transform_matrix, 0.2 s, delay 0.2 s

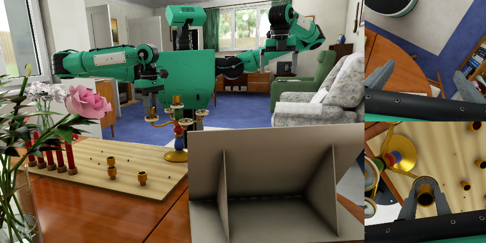R 491 -89 220, 0 0 -100, 85 -52 0, 30. L 352 407 343, 0 0 -100, 0 100 0, 110. Base. Camera 1427 134 427, -96 -11 -26, -10 99 -5
right matrix: 0.522 0.853 -0.004 0.491 0.853 -0.522 -0.004 -0.089 -0.005 -0.001 -1.000 0.220; gripper: 0.030
left matrix: -1.000 0.000 -0.002 0.352 0.000 1.000 -0.002 0.407 0.002 -0.002 -1.000 0.343; gripper: 0.110
base: 0.000 0.000 0.000

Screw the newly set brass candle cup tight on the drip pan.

right matrix: 0.414 0.910 -0.002 0.490 0.910 -0.414 0.003 -0.089 0.002 -0.003 -1.000 0.221; gripper: 0.017
left matrix: -1.000 0.000 -0.002 0.352 0.000 1.000 -0.002 0.406 0.002 -0.002 -1.000 0.344
